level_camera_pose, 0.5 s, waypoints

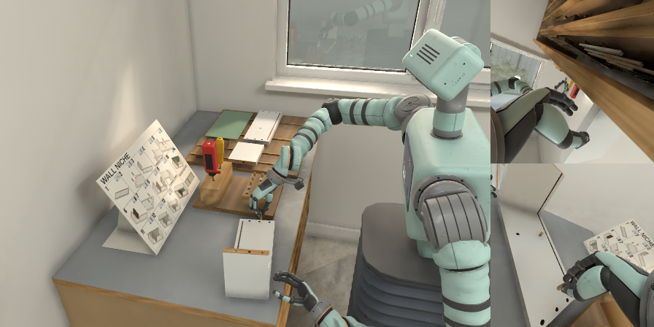R 36 823 1034, -3 100 0, -94 -2 -35, 1, tips 13 33 104, 20 47 105, 5 45 104. L 72 859 764, -94 -31 14, -14 0 -99, 40, tips 12 -13 104, 20 -65 105, 6 -65 105. Base. Camera 912, -1 52 85, 100 2 0
R509706509497600500406498465001t500500500i500500500m500500500 L518715441406469514486500401040t500500500i500500500m500500500 B500500500

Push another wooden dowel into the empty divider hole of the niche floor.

R509711481497600500413497452000t501503499i499497499m500499500 L518715441406469514486500401041t500501500
